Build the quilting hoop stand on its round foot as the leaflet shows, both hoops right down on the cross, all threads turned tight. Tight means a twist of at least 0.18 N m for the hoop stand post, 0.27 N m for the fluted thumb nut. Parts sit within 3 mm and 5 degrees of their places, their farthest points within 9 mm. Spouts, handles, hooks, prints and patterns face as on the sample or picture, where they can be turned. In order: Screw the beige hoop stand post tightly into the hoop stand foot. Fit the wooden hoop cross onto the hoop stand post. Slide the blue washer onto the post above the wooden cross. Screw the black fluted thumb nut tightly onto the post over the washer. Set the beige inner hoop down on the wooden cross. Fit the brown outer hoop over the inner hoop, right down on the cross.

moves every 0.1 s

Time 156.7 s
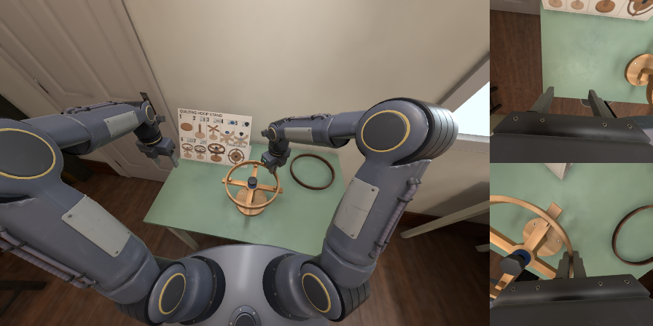C552 R530648354500600500584500555007e560543298 L423629350500600500598500482067e426538279

R501505499
hold
hold
R500500499
hold
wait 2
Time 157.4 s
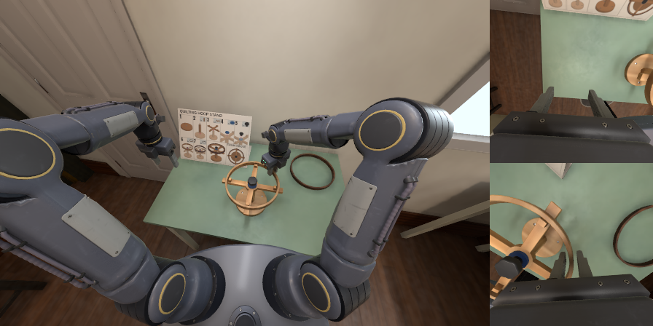C552 R530650354500600500584500555021e560543299 L423629350500600500598500482067e426538279

R500494499
R501488499
R504483500500502500500
R510483501500506500500
R522491504500510500500
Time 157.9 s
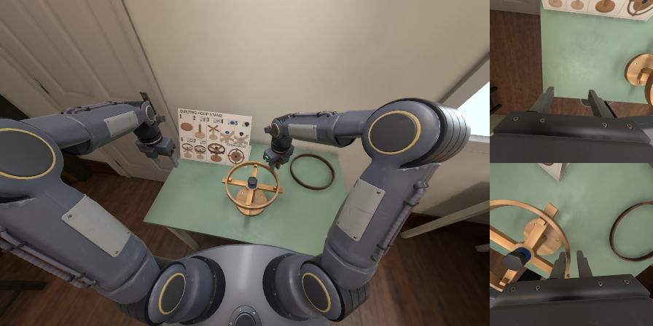C552 R532644355500600500585500552021e561542296 L423629350500600500598500482067e426538279

R536501506500514500500
R546511508500516500500
R550516509500517500515
R551519509500516500500
R550520509501516500500
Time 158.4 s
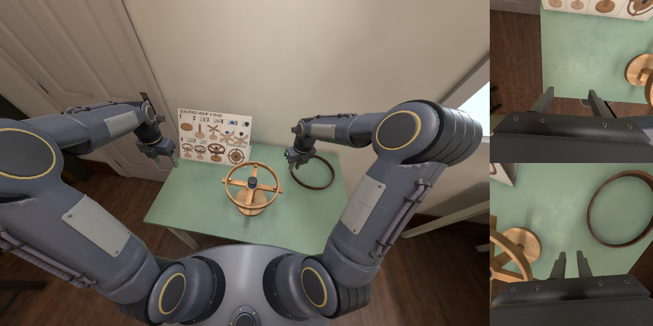C552 R554650359499600500596501526021e567544298 L423629350500600500598500482067e426538279

R551521509501516499500
R551522509500515499500
R551522509500515500500
R551522509500515500500
R551521509500515500500
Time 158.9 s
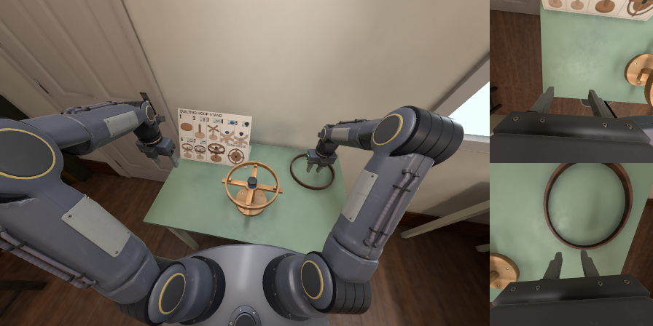C552 R584663365500600500600500496036e575552305 L423629350500600500598500482067e426538279

R550521509501515500500
R549522509501515500500
R550523509500516499500
R549523509500516499500
R546522508501515500500
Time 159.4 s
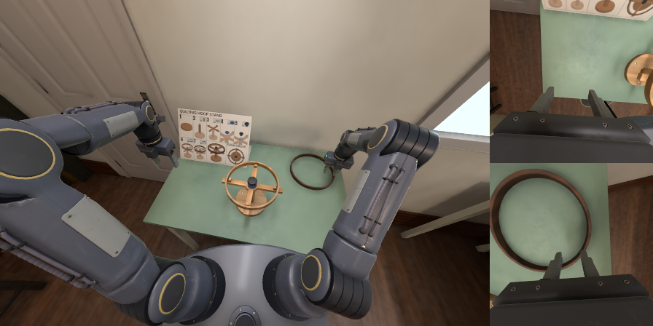C552 R610675370500600500595500468036e584565314 L423629350500600500598500482067e426538278

R538520507501512500500
R529518505500510500500
R515513502500507499500
R506509501
R501504500
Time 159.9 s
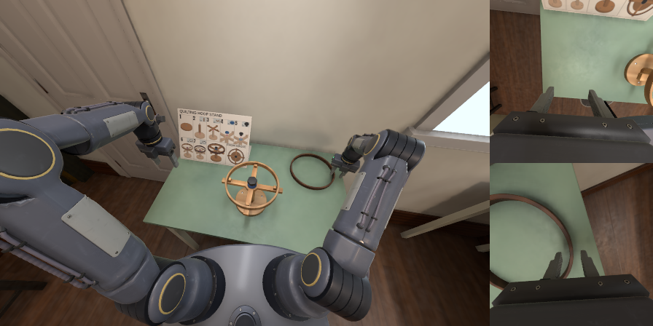C552 R620683373500600500590500456036e590576318 L423629350500600500598500482067e426538278

hold
hold
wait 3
R499499499
R498499499
hold
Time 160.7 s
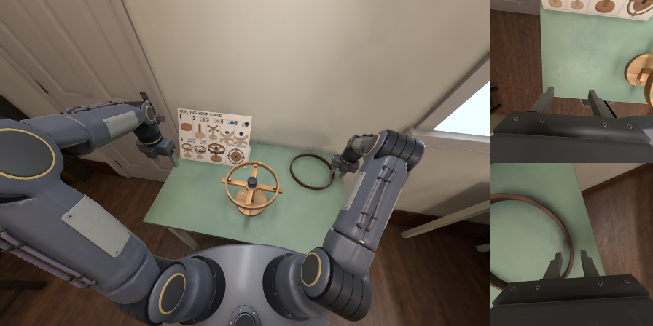C552 R620683373500600500590500456036e590576318 L423629350500600500598500482067e426538278

hold
hold
R500503499
R500508499500501501486
R500511498
R500510499
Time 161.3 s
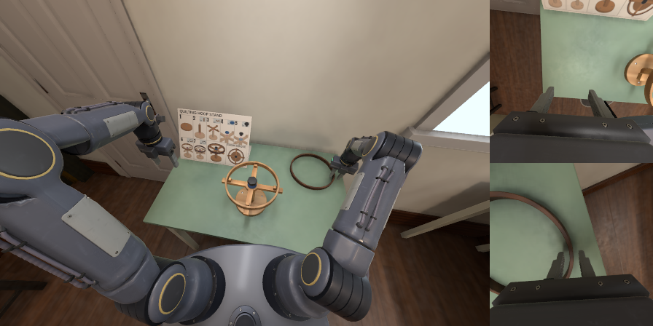C552 R620686372499600500589500455028e591578319 L423629350500600500598500482067e426538278

R499506499
hold
hold
R500498499501500499478
R500499500
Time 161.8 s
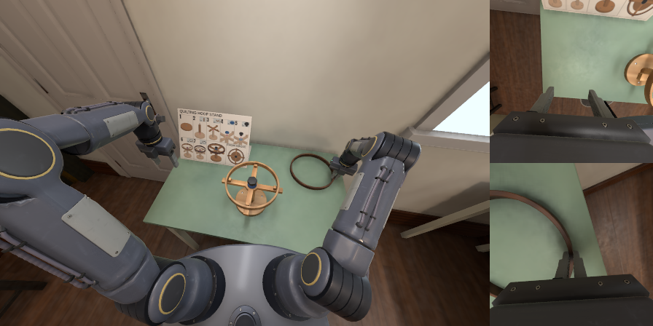C552 R620688372500600501589500455008e591579319 L423629350500600500598500482067e426538278

R499499499500500500500
hold
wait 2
R499494499 L500500499501501500460
R498488498500499500500 L500500499501501500460
R494477495 L499499499500500500460
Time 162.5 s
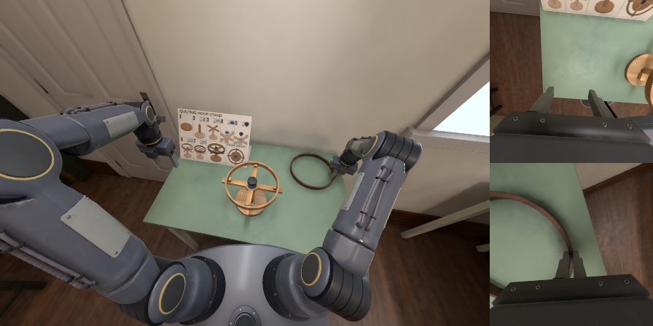C552 R620686372500600500590500455007e590577319 L423629350500600501598500481067e426538278

R489467492500498500500
R484457489500497500500 L499500498500500500460
R481451487500497501500 L499500498500500500460
R480448485500497501500 L500499499500500500471
R480447485500497500500
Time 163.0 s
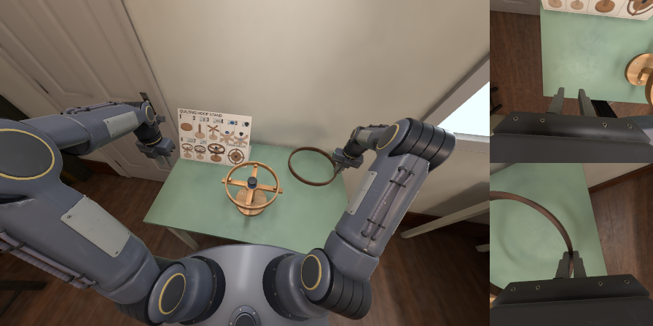C552 R612664367500600501592500460007e585560308 L423629350500600500598500482027e426538278

R478448484500497500500
R475450484499497501500
R470453483499497501500
R465459482500496500500
R460464480500496500500 L505499498
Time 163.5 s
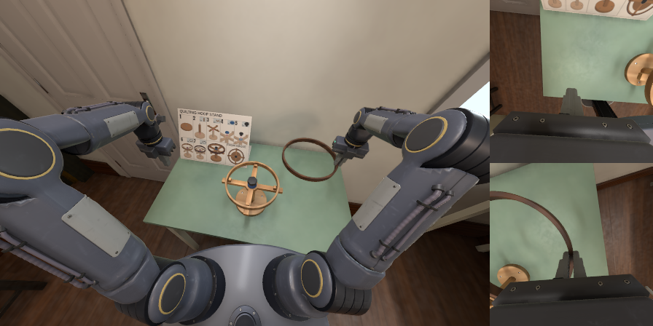C552 R597639358500600500594500466007e578544291 L423629350500600500598500482000e426538278

R456471479500496500500 L512498497
R451478478500496501500 L524496497
R449486478500496501500 L535494496
R449494479499497501500 L545493495
R446499480499497501500 L553492495
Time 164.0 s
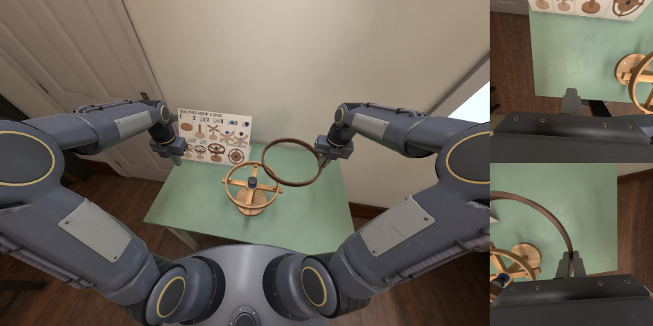C552 R572629348500600500596500472007e574537276 L438627349500600500598500482000e429536277

R446503480500497500500 L556491494500501500500
R447505480500496500500 L555491494e518497503
R448506480500496501500 L553492494
R449507481500497501500 L551493495
R457508484500498501500 L545499495
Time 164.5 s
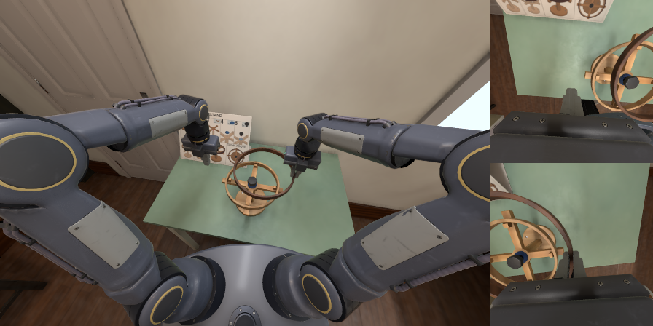C552 R544632337500600500598500478007e570535274 L466623346500600500598501481000e438535279

R470509488500498501500 L535506496
R482509492 L526517497
R493508496 L518523497500501499500
R499505499 L509522498
R500502499 L503516499
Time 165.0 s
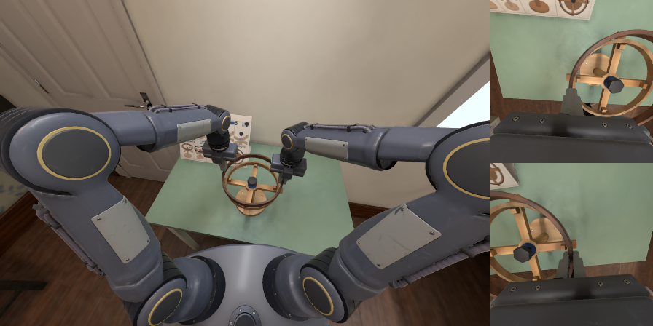C552 R536637334500600500598500480007e568535277 L479632345500600500598500480000e444537285

L500508499
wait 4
L499499499
hold
hold
L499499499
hold
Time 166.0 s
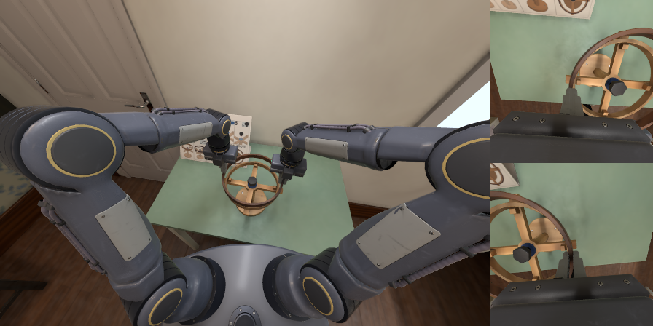C552 R536637334500600500598500480007e568535277 L479634345500600500598500480000e445537285

hold
R500504499 L500507499
R500508499 L500514499
R500511499 L500516499
R500511498 L499514499
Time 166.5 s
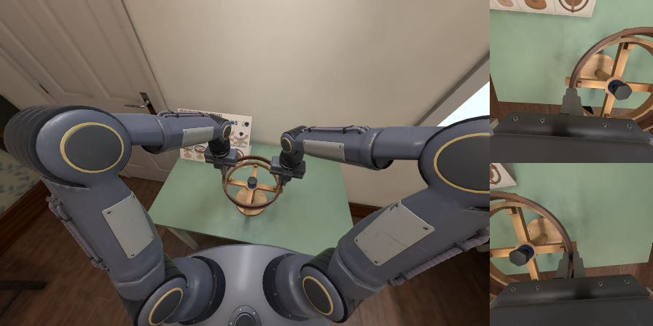C552 R536640334500600500598500480007e567535278 L479639345500600500598500480000e446538287

R500511498 L499511499
R500509499 L500509499
R499507499 L500507499
R499506499 L500507499
R500504499
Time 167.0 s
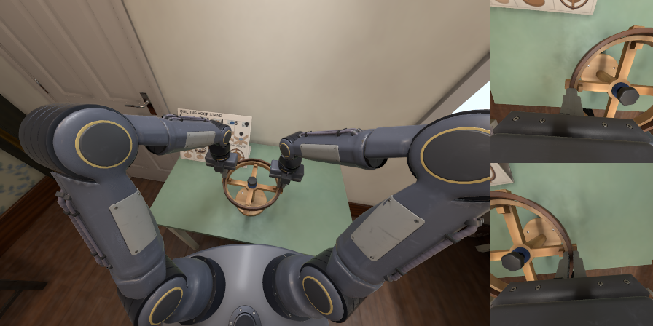C552 R536645334500600500598500480007e566536281 L479643345500600500598500480000e447539290

hold
hold
hold
R499499499500500500511
hold
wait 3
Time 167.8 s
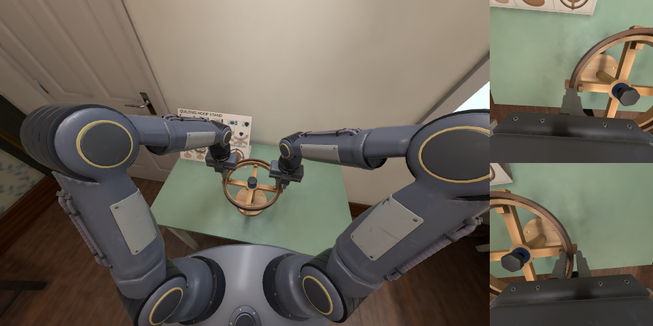C552 R536645334500600500598500480018e566536281 L479644345500600500598500480000e447539290

hold
R500498499
R500495499
R500492499
R499491498
R499493499
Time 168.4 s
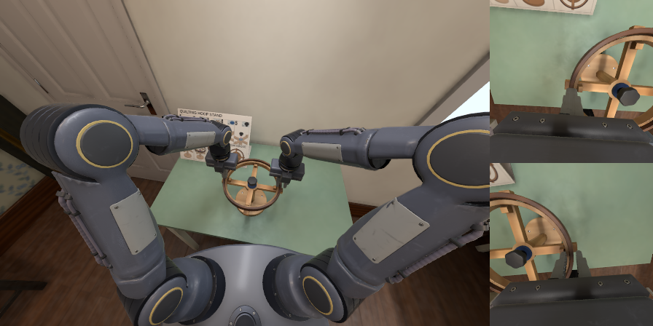C552 R535642334500600500598500480018e567536280 L479643345500600500598500480000e447539290

hold
L500500499
hold
R500499499500500500482
hold
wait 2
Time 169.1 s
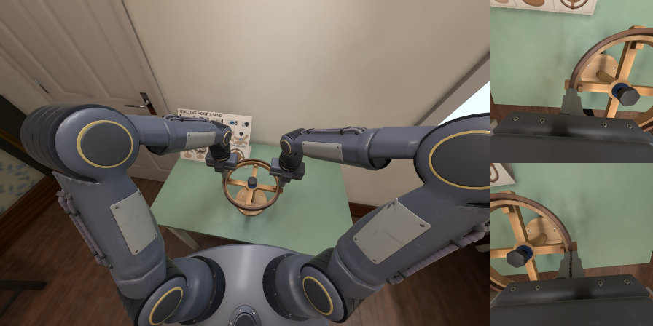C552 R535642334500600500598500480000e567536279 L479644345500600500598500480000e447539290

hold
hold
R500502499
R500505499 L499501499
R500508499 L499504499
R499509498 L500506499
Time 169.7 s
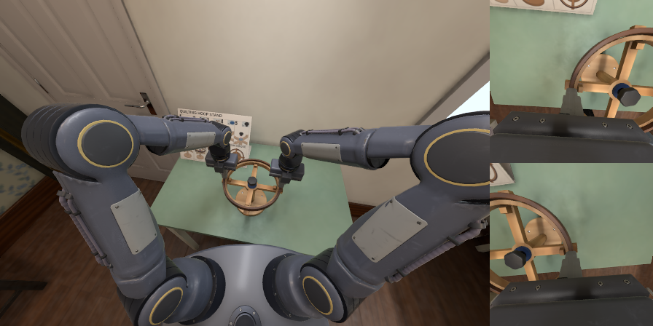C552 R536644334500600500598500480000e566536281 L479644345500600500598500480000e447539290

R499509498 L500508499
R500509499 L500509499
R500507499 L500508499
hold
hold
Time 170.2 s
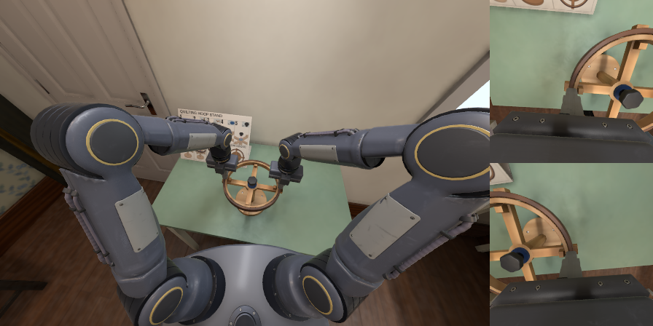C552 R535646335500600500598500480000e565536283 L479646346500600500598500480000e448540292

R500502499 L499503499
R500495499 L499496498
R503482498 L496483498
R507469494500500500540 L492469497501500500540
R518465486501500500540 L478464495501500500540
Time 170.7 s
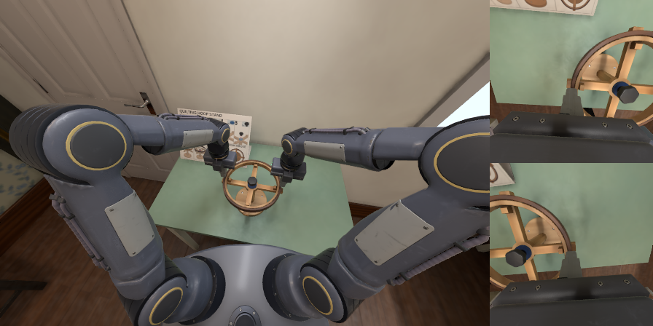C552 R537639333500600500598500480000e568535276 L477639345500600500598500480000e445538287

R529469480500500500540 L466469494500500500540
R533474479500500500540 L461475494500500500540
R529481482500500499540 L466481494500500500540
R520488487500500499540 L476488495500500500540
R513492491499500500540 L484492497500500501529
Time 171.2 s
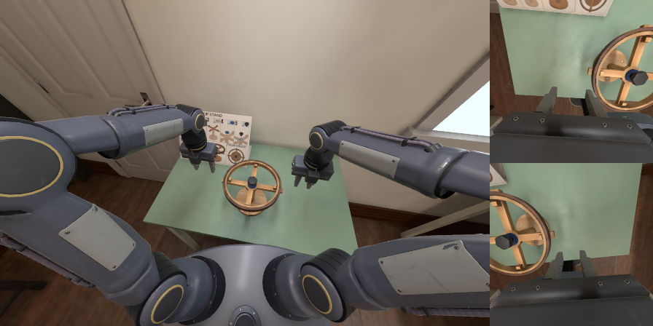C552 R551627325500600501598500480039e578535258 L461627343501600501598499480062e434535277

R506497495499500500538
L498499499
R500500499
hold
hold
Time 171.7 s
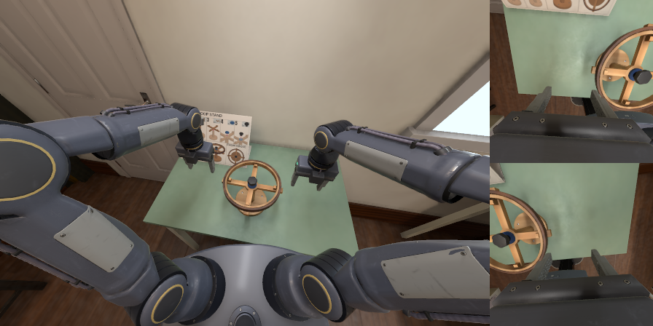C552 R553626324500600500598500480077e578535257 L459627342500600501598500480077e433535276

hold
hold
hold
hold
hold
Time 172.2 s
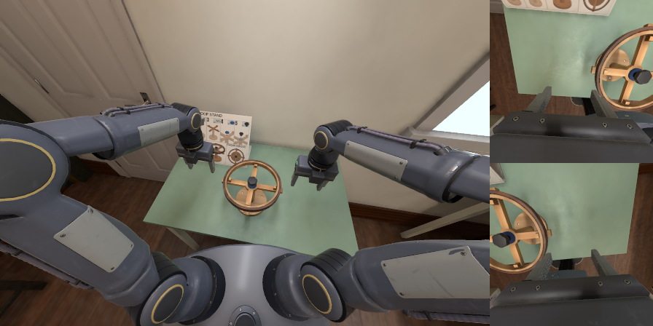C552 R553626324500600500598500480077e578535257 L459627342500600501598500480077e434535276

done
